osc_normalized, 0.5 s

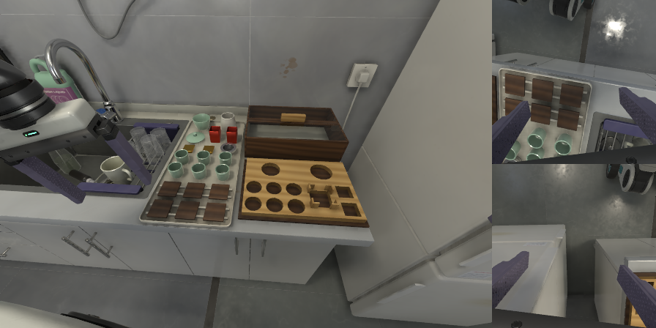R 393 -408 1000, 0 0 -100, 0 100 0, 128. L 323 338 976, 9 -14 -99, -43 89 -17, 128. Base. Camera 150 19 1271, 70 17 -69, 23 -97 0

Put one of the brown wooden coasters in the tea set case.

[0.000, 0.000, 0.000, 0.000, 0.000, 0.000, -1.00, 0.108, -0.091, -0.277, -0.148, 0.064, 0.017, -1.00, 0.000, 0.000, 0.000]
